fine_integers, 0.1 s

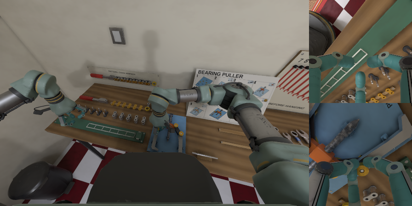R 405 -23 49, -1 -1 -100, -10 100 -1, 11, tips 0 -11 143, 13 7 145, -11 -12 139. L 436 423 101, 0 0 -100, 51 86 0, 24, tips 0 21 133, 17 -10 133, -17 -10 133. Base. Head 0 46. Camera 117 -1 564, 69 0 -72, 0 -100 0
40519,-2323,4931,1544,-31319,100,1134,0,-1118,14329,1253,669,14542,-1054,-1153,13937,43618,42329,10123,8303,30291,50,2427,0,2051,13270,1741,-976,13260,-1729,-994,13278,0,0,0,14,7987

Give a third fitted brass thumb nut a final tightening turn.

41115,-1817,4983,1592,-31399,32,2339,0,-2018,14529,1853,669,14542,-1654,1447,14637,42623,35953,9620,10405,29653,45,2400,0,2017,13264,1754,-976,13254,-1741,-993,13271,15,22,-5,19,7987
